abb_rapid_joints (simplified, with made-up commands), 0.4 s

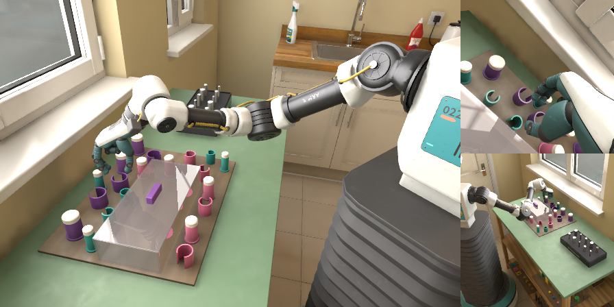R joints 21 47 92 27 -81 35, 496 -549 132, 0 1 -100, 81 -58 -1, 36, tips 15 21 124, 24 73 125, 6 73 125, -10 40 66, -22 39 60. Torso joints 378. Base. Camera 665 129 616, -52 -66 -55, -80 59 5
MoveAbsJ [20.9,47.4,91.9,26.6,-80.9,35.0], v10, fine, tool0;
g_MoveTo 36.5;
Set_thumb [15.0,21.3,124.3];
Set_index [23.7,72.8,125.2];
Set_middle [6.1,72.7,125.2];
Set_ring [-10.0,40.1,66.4];
Set_little [-21.6,39.4,60.0];
Set_torso [377.8];
Set_base [0.0,0.0,0.0];

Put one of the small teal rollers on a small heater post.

MoveAbsJ [34.0,40.1,68.1,11.2,-75.6,38.1], v300, fine, tool0;
Set_thumb [15.1,21.3,124.3];
Set_index [23.6,72.8,125.2];
Set_middle [6.0,72.4,125.4];
Set_ring [-10.0,39.9,66.3];
Set_little [-21.4,39.4,60.0];
Set_base [0.1,0.1,0.0];
